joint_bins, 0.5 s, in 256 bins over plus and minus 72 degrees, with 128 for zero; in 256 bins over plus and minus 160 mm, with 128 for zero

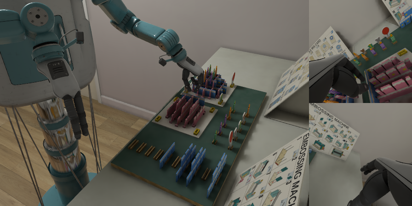R joints 93 12 -93 101 -127 87 -89, 473 19 330, 0 0 -100, 100 0 0, 96, tips 15 -12 123, 21 106 124, 4 106 125. L joints -40 28 33 121 17 -61 42, 237 529 120, 1 1 -100, -70 -71 -2, 1, tips 15 -35 124, 16 -58 125, 6 -44 74. Torso joints 456. Base. Camera 1008 -53 710, -73 38 -56, 48 88 -3

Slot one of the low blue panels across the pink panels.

128 128 128 128 128 128 128 255 128 128 128 128 128 128 128 128 128 118 140 127 120 146 147 112 2 128 128 128 128 128 128 128 128 128 128 128 128 128
